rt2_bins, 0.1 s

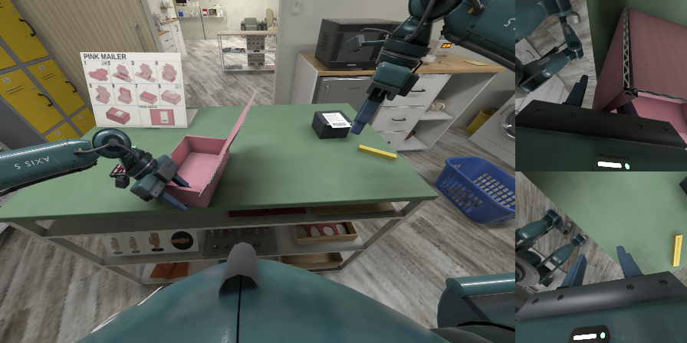R 450 -265 1081, -1 16 -99, 82 -56 -10, 55. L 408 174 888, -12 -53 -84, 97 -23 0, 47. Base. Head -4 45. Camera 110 -6 1284, 70 -5 -71, -7 -100 0

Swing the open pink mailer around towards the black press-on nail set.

0 128 128 128 128 128 128 127 128 128 128 128 128 128 92 128 128 128 128 128
